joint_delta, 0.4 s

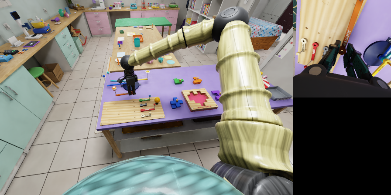R joints 115 29 52 104 -72 -62 -25, 731 -84 107, -1 0 -100, 100 -4 -1, 20. Torso joints 598. Base. Camera 127 -23 679, 66 -19 -73, -28 -96 0

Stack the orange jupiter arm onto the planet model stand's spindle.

R473473532352541445341480 B500500500
